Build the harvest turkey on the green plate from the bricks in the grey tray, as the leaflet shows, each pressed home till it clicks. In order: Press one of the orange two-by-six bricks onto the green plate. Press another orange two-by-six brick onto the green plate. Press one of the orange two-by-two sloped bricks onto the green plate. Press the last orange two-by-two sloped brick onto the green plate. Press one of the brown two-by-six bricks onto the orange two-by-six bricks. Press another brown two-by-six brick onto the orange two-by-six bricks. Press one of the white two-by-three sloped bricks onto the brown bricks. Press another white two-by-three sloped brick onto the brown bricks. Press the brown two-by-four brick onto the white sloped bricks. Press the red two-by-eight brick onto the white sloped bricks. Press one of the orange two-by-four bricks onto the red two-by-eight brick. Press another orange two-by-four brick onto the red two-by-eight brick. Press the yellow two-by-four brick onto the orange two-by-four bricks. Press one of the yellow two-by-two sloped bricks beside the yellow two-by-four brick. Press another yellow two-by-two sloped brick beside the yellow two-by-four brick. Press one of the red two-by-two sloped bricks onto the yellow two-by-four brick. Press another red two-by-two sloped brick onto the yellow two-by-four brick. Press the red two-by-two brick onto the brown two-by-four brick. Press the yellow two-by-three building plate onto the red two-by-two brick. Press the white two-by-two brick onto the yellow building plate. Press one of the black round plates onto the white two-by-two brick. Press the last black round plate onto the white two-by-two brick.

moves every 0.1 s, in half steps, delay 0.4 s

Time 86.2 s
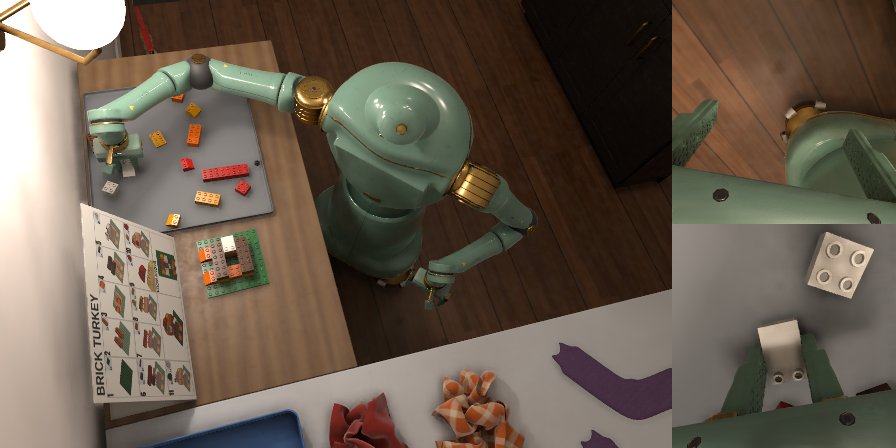C565 R392830434499600500402499479033e439787489 L616911376500600499413500549110e676842413

R500476500498506501500
R500460500498514501503
R501468502500534500500
R500486500502556499516
R500494500502564499500
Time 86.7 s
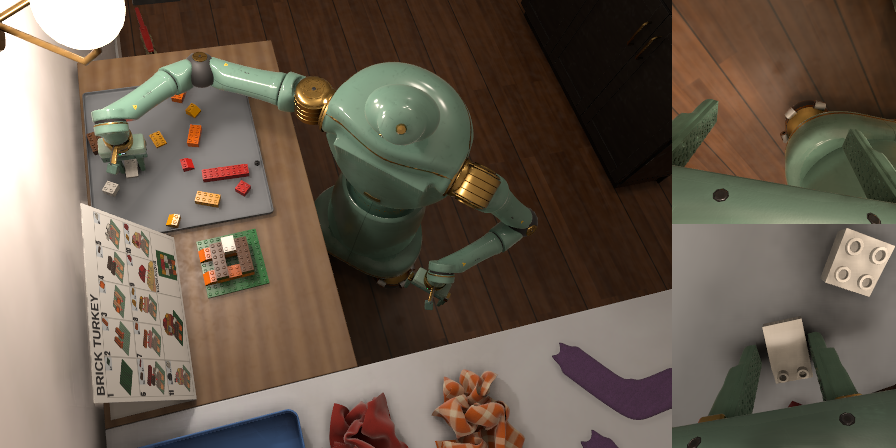C565 R393829435500600500402500480043e439786489 L616911376500600499413501549110e676842413

R501496502500566500500
R501496502500566500500
R500496500500566500500
R500494500500566500500
R501494502500564500500
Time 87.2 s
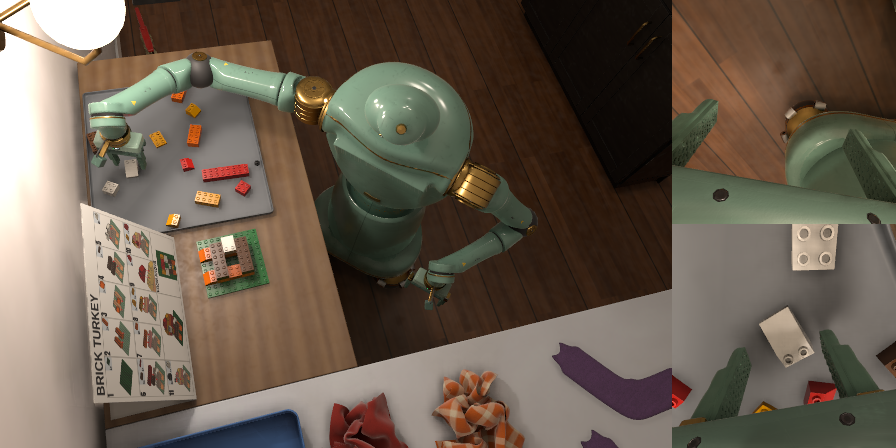C565 R393823434500600500403500524061e439786488 L616912376500600499413501549110e676842413

R500494500500564500500
R500496500500566500500
R503496500500566500500
R501496502502560499500
R500496500500538500500
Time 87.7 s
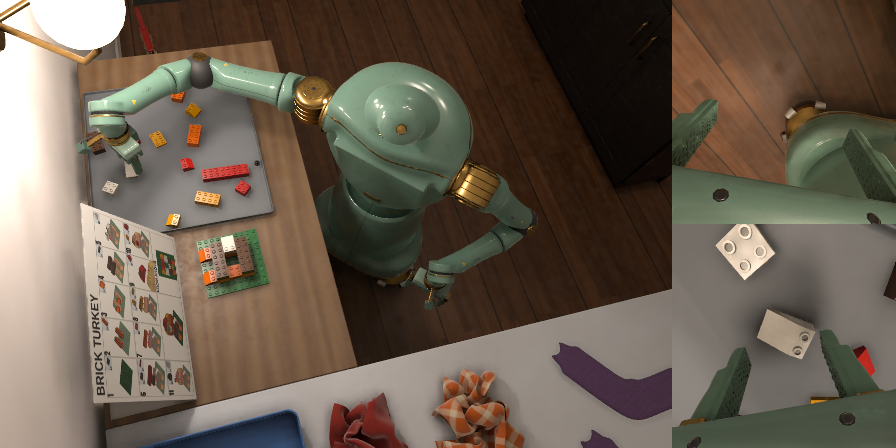C565 R393822435500600500436500577061e439786487 L616911376500600499413501549110e676842413

R500498500
hold
hold
R500508500
R497520500
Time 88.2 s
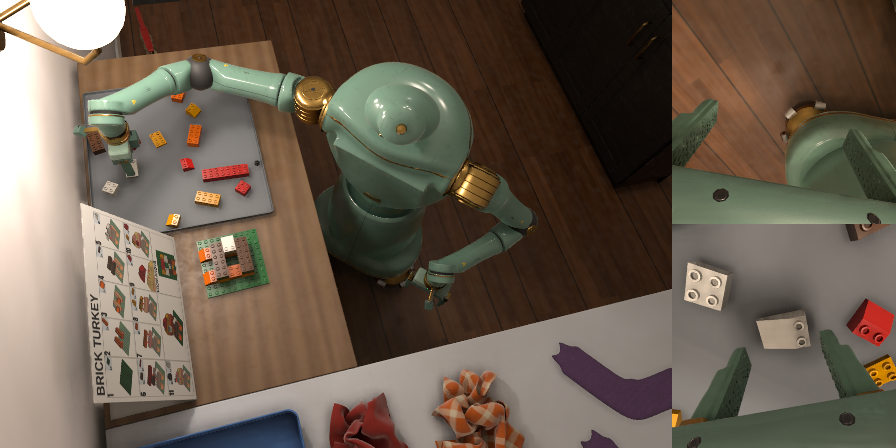C565 R393822434500600500480500598061e439787487 L616912376500600499413501549110e676842413

R497530500
R497534500
R500528500
R500518500
R501508502500500500500
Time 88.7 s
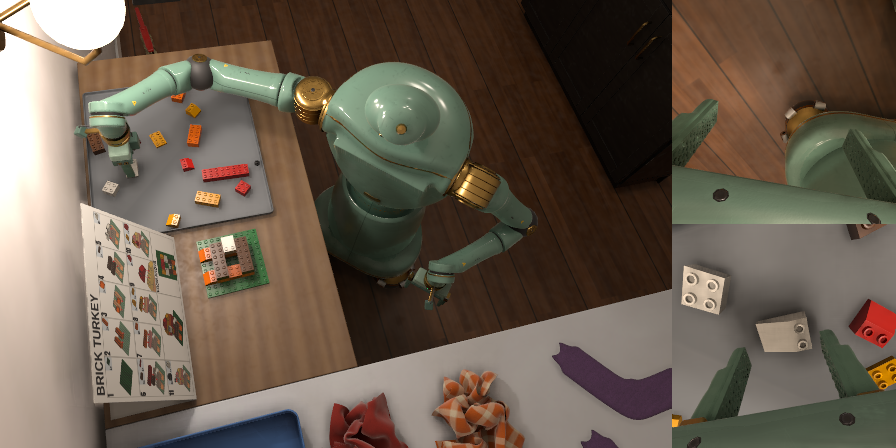C565 R393825434500600500479500598061e439788487 L616911376500600499413501549110e676842413

R501502502
hold
R500500500
R500500500500500500460
R500500500500500500460
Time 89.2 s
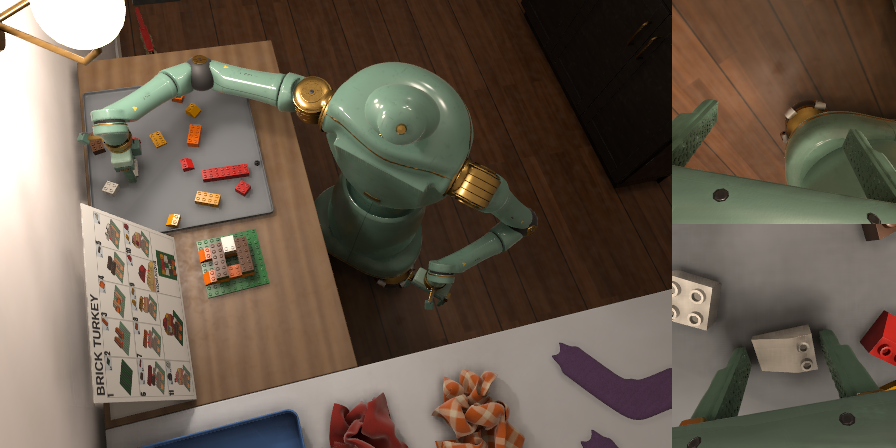C565 R393830434500600500479500598061e439789488 L616911376500600499413501549110e676842413

R501498502500500500460
R501498502500500500490
R500494500500500500490
R502470499500500500490
R508442493
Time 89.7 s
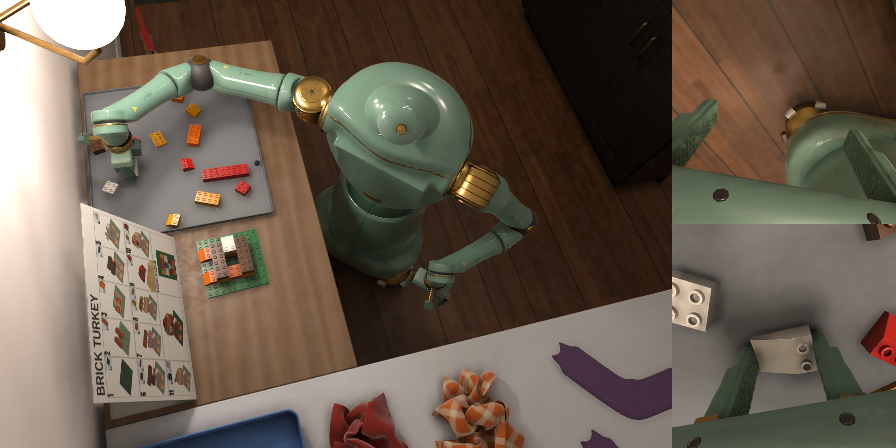C565 R393831434500600500479500598047e439789488 L616911376500600499413501549110e676842413

R529434475500498500500
R549442453e495478476
R563464438e496476477
R570484431500498500500
R573496429
R573500429500498497500e496496461
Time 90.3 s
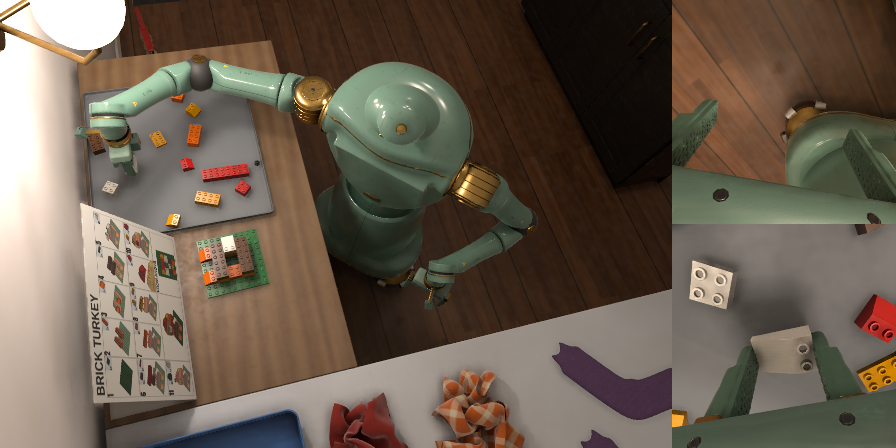C565 R397819430500600500479500598047e438785484 L616911376500600499413501549110e676842413

R575498427
R575496427500498500500
R575498427e500492448
R573498429499498498500
R573496429
